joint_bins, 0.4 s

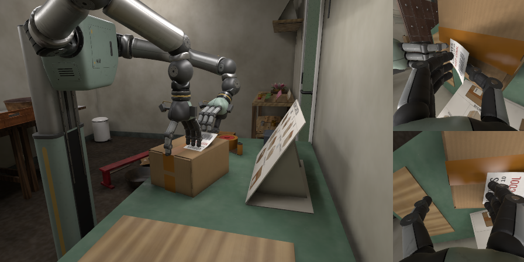R joints 110 42 -126 110 -67 7 93, 489 -258 166, -3 -4 -100, 48 88 -5, 109, tips 0 -65 145, 23 63 147, 0 62 147, -23 63 146. L joints 81 6 -96 51 -59 46 25, 560 -118 178, -37 -69 -62, 29 55 -78, 22, tips 0 21 145, 23 -18 146, 0 -19 147, -23 -19 146. Torso joints 783. Base. Camera 643 -1035 427, -13 96 -26, 99 13 -3

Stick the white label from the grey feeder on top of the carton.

128 128 128 128 128 128 128 221 128 128 128 128 128 128 128 128 128 128 128 128 126 126 132 132 129 122 132 44 128 128 127 128 128 128 128 128 128 128 128 128 128 128 128 128
